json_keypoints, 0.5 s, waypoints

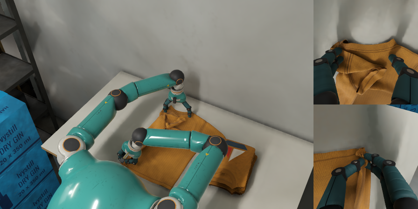R 299 168 32, -6 43 -90, -11 89 43, 0, tips 0 -10 145, 12 3 147, -12 1 146. L 689 151 21, 3 1 -100, 24 -97 0, 110, tips 0 65 146, 12 -63 147, -12 -62 147. Camera -362 -589 1327, 55 46 -70, 60 -80 -5
{"right": {"points": [306.6, 116.8, 139.8, 300.2, 159.3, 27.3, 298.0, 177.2, 36.0], "thumb": [0.0, -9.5, 144.8], "index": [11.5, 3.3, 146.7], "middle": [-11.5, 1.0, 146.2]}, "left": {"points": [685.9, 150.0, 141.2, 704.9, 87.5, 21.3, 673.2, 213.8, 21.2], "thumb": [0.0, 64.5, 145.6], "index": [11.5, -63.2, 147.0], "middle": [-11.5, -62.4, 147.0]}}

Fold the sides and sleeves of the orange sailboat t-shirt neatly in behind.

{"right": {"thumb": [0.0, 19.3, 127.5], "index": [11.5, -19.2, 133.1], "middle": [-11.5, -21.3, 133.1]}, "left": {"points": [686.5, 149.1, 136.0, 705.4, 86.7, 16.1, 673.9, 212.6, 15.9], "thumb": [0.0, 64.6, 145.6], "index": [11.5, -61.8, 146.7], "middle": [-11.5, -62.7, 146.9]}}
